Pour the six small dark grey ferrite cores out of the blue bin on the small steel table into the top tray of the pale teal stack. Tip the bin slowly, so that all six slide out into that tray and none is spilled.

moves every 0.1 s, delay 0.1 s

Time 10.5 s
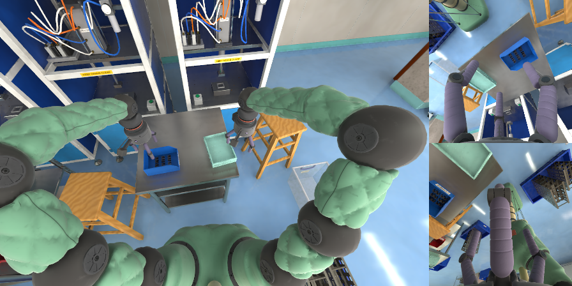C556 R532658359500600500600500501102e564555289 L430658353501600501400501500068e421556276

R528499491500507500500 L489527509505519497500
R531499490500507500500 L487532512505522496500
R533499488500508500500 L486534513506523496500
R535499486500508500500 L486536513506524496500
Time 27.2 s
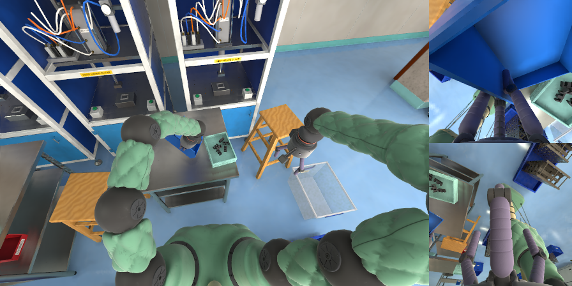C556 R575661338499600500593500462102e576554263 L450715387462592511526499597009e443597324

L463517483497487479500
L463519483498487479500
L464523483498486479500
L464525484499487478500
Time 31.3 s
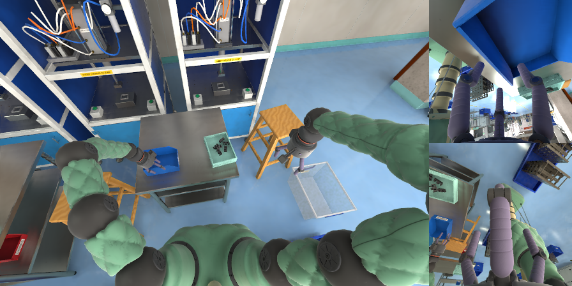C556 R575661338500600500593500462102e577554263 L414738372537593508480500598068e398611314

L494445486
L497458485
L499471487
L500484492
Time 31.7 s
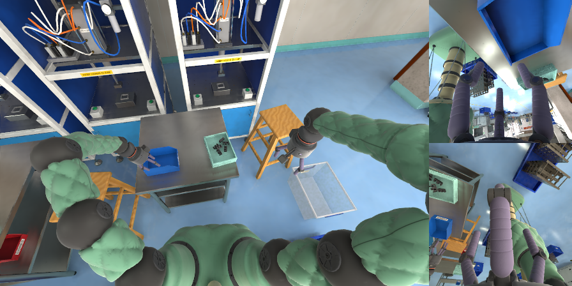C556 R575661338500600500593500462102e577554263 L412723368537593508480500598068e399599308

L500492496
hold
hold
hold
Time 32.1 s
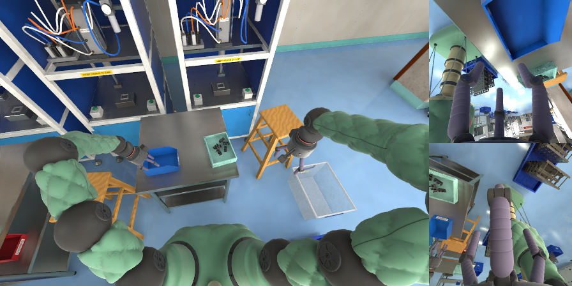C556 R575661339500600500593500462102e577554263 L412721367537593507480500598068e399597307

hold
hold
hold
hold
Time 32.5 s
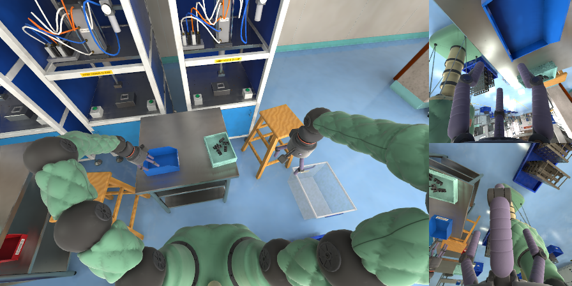C556 R575661338500600500593500462102e577554263 L412721367537593507480500598068e399597307

hold
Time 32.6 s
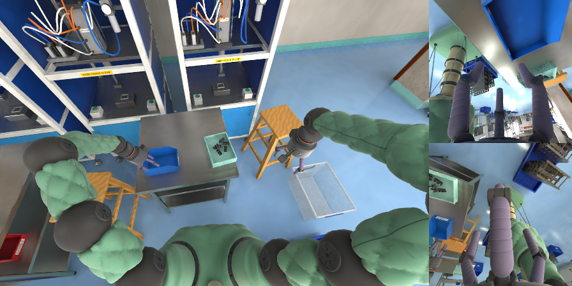C556 R575661338500600500593500462102e577554263 L412721367537593507480500598068e399597307

hold
hold
hold
hold
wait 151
done
